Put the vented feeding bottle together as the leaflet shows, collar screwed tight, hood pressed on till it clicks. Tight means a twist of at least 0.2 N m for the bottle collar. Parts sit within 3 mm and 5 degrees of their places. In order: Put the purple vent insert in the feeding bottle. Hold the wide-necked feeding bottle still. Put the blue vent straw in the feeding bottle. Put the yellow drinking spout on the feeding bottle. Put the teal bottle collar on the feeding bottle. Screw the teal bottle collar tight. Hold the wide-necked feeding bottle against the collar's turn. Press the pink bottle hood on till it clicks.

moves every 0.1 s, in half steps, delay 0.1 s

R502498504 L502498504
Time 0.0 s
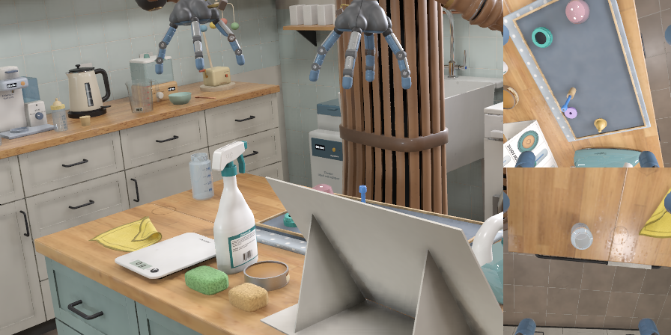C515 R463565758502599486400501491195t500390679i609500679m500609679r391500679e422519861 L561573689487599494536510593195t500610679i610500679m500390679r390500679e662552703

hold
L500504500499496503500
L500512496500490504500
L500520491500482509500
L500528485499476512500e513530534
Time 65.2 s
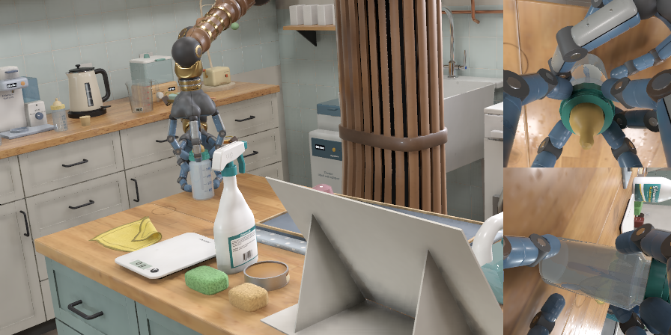C515 R455645766510542410433436462084t500449679i553500679m499553679r449500679e446564920 L455627761500600499512501599051t500534678i534500678m500464679r464499678e507523844

L504512498500596500500
Ri490504497m506493498 L504512498500596500500
L504512498500598500500e508534498
Rm506492498 L504512498500598500500
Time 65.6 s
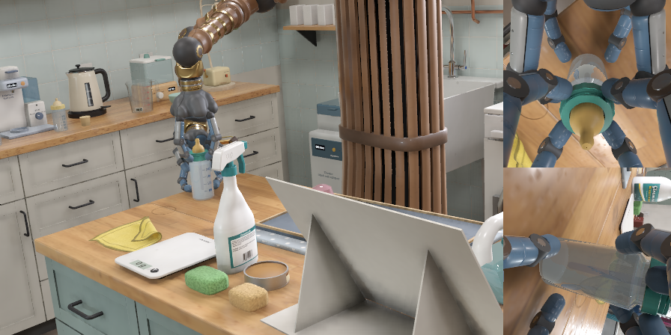C515 R455645766510542410433436463084t500449679i553500679m499553679r449500679e446565920 L455627761500600500575501566051t500534678i534500678m500464679r464499678e509528845

Ri490504497m507492498 L504512498500596500500
L502512499500596500500e509536496
Ri489504497m507491498 L501512497500596500500e508536494
L502514499500596500500e510540493
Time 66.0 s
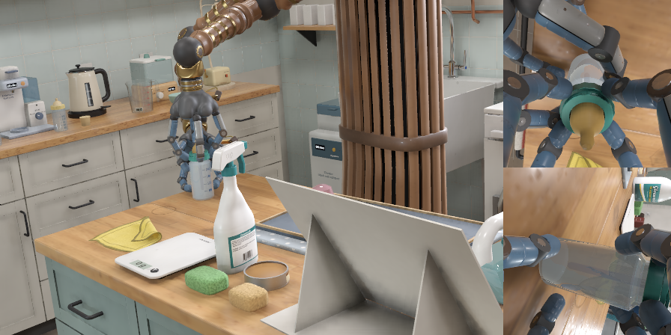C515 R455645766510542410433436462084t500449679i552500679m499553679r449500679e446564919 L455627760500600500600500499051t500534678i535500678m500464678r464499678e512535845

Rm508490497 L502514499500598500500e513542494
Ri489504497 L502514499500600500500e514544491
Ri488504497m509490497 L502516499500600500500e516548491
Rm509489497 L503516501500602500500e516548491
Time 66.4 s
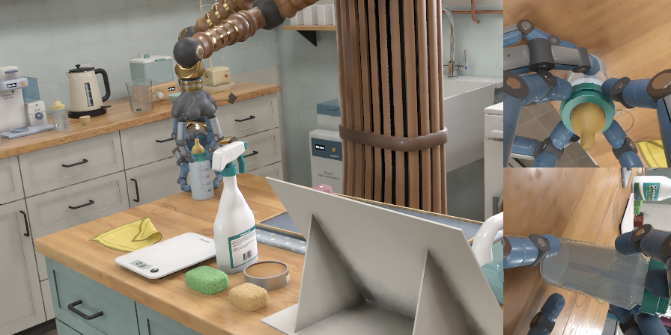C515 R455645766510542410433436463084t500449679i552499679m498553679r449500679e446565920 L455627760500600500574500433051t500534678i534498677m498464678r463501678e515542845

L503516501500602500500e515546489
Ri489505497 L503518503500584500500e515542489
Rm510490499 L503516505502562499500e511532491
Rm511492499 L503516505502538499500
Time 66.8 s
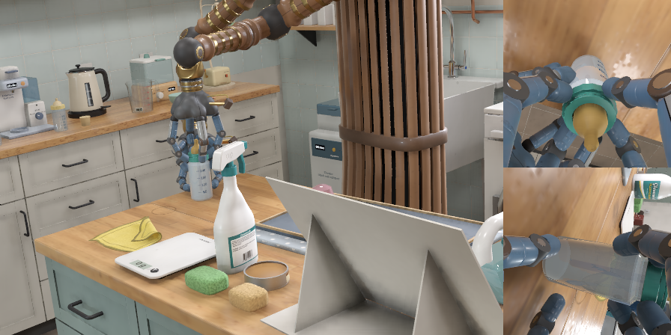C515 R454645767509542410433436464080t500449679i550499679m498549677r449500679e447565921 L455628759499600499523499403051t500535679i532498677m494465678r461505678e518550844

Ri490506497m512493500
hold
Ri491506497m513494500
Rt500498500i493506498m513497501r498500500
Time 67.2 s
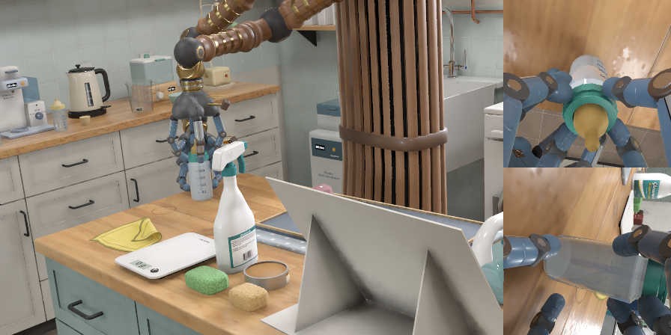C515 R454645767509542409432436464080t500449679i550499679m498549677r449500679e447565921 L455628759499600499518499402051t500536679i532497677m493465678r461505678e518551844

Rt500492500i500506498m513504501r492500500 L502512504504502498500
Rt500487500i508506499m514512502r487500500 L502508499504498498500t500477490i475502487m504529486r531496486
Rt500489500i510506499m514516501r488500500 L502506499504498498500t500491497i490501496m502512496r512499496
Ri511504499m512517501r493500500 L503504503t500501500i500499500m499500500r500501500
Ri509502500m508511500 L503502503t500501500i500499500m498499500r499502500
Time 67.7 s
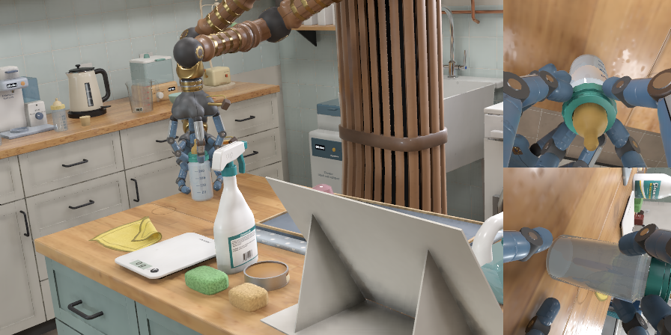C515 R454645766509542410432436463105t500437679i558504678m506561679r437500679e447565920 L456627759500600500521500402052t500536679i533499677m495465678r461504679e517550843

Ri506497501m507507499 L503500503t500501500i501499500m498499500r499501500
Rm501503499 Lt500502499i501499499m499498499r498501499
Ri502496501m500502499 Lt500505500i505499500m500495500r495499500
Ri500497501m498501500 Lt500507499i509501500m503493500r492496500
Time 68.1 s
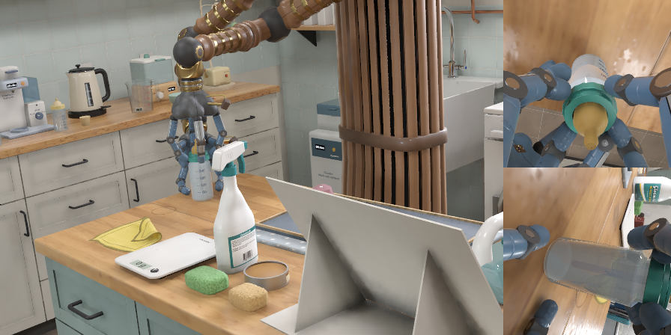C515 R455645766510542410433436462113t500436679i565502678m509568679r436500679e446564920 L456627759500600500520500402057t500539679i535498677m493462678r459506678e517550843

Ri499498500m498500500 L502500499t500505500i509502501m505494501r492495501
Rm501499500 Lr492494501
Rm500498500 Li505501501m503498500r493493501
R503498501t500499500i500501500m499498500r498500500 L503498501t500503500i508501502m502496500r490493502
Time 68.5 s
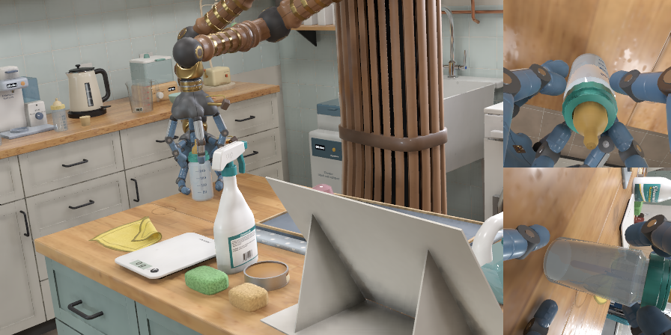C515 R455645766510542410433436462114t500436679i565499679m505569679r436500679e446564920 L456627759500600500520500402070t500545679i543500678m498456679r454503678e517550843

R501494517m498498500 L503478501i509501502m501496500r489494502
R497488537t500499500i501502500m499498500r499500500 L503454501t500503500i509501502r490495502
R495484551i501501500m498498500 L503436501i503500500r499500500e487468506
R498482558t500497500i503500500m498501500r498500500 L505430497i499500499m501499500r506503499e485462505
